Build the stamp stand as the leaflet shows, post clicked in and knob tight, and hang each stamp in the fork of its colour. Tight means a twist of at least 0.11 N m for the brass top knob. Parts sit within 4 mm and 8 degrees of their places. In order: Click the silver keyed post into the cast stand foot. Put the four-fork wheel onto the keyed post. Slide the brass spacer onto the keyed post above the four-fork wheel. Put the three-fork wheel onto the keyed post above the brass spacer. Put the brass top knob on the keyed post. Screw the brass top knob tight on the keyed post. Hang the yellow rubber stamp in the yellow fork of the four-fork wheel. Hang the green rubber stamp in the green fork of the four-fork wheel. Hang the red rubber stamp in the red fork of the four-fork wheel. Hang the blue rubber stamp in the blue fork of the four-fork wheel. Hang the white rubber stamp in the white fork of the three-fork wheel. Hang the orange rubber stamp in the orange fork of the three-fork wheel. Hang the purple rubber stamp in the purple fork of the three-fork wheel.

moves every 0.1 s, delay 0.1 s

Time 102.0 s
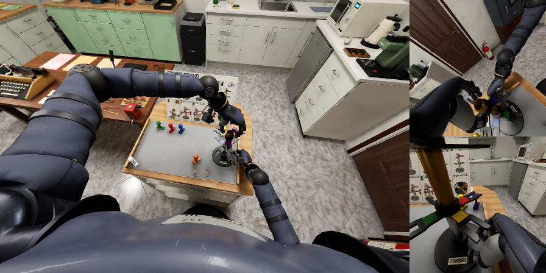C557 R538672327446578530548499588020t517523624i516572625m506544573r490541565l479540559e570629212 L528618332500600500402500520040t515481624i524426625m507425625r490459566l479461559e428555327 E508557

L500500501500468501500
L500501501500467501500
L500501501500465500500
L501500501500462499500e510512502
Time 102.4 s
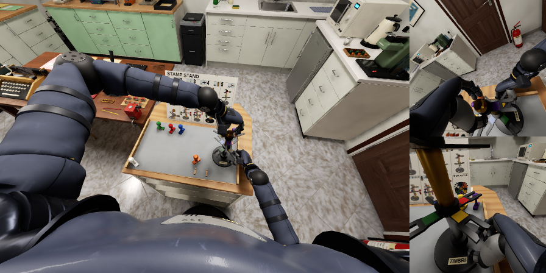C557 R538673327446578530547499588020t517523624i516572625m506544573r490541565l479540559e570629212 L527619331499600500406499467040t515481624i524426625m507425625r490459566l479461559e427550327 E508557

L501500501500456500500
L501500501500451500500e533513504
L501500501500448500500
L501500502500448501500e547511502
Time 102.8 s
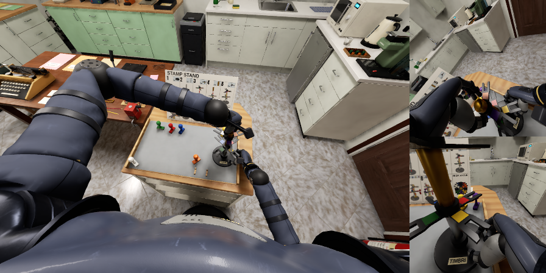C557 R538672327446578530548499588020t517523624i516572625m506544573r490541565l479540559e570629212 L528619331500600499443499418040t515481624i524426625m507425625r490459566l479461559e435555328 E508557

L500501501500448502500
L500501501500448502500e549513496
L500501500500448501500e547499495
L500500500500449501500e544498493
